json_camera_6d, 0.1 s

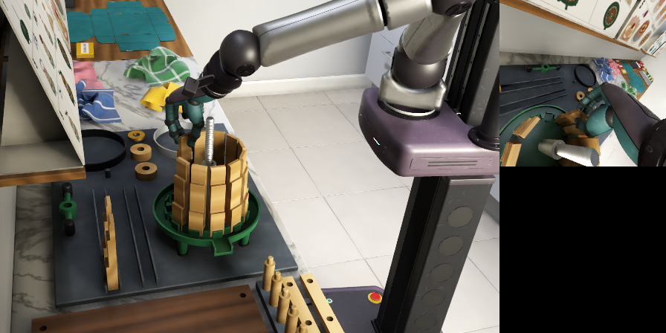R -127 -55 1164, -6 83 55, -81 -37 46, 10, tips 15 31 124, 22 58 125, 5 56 125, -9 40 61, -20 38 55. Base. Camera 791, 7 -84 -54
{"arm": {"position": [-0.127, -0.055, 1.164], "rotation": [-0.586, 0.415, -0.696, -0.807, -0.367, 0.462], "gripper": 0.010, "thumb": [0.015, 0.031, 0.124], "index": [0.022, 0.058, 0.125], "middle": [0.005, 0.056, 0.125], "ring": [-0.009, 0.040, 0.061], "little": [-0.020, 0.038, 0.055]}, "base": [0.000, 0.000, 0.000]}

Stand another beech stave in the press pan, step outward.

{"arm": {"position": [-0.125, -0.074, 1.151], "rotation": [-0.586, 0.415, -0.696, -0.807, -0.367, 0.462], "gripper": 0.040, "thumb": [0.015, 0.019, 0.124], "index": [0.023, 0.073, 0.125], "middle": [0.005, 0.074, 0.125], "ring": [-0.010, 0.040, 0.064], "little": [-0.021, 0.038, 0.056]}, "base": [0.000, 0.000, 0.000]}
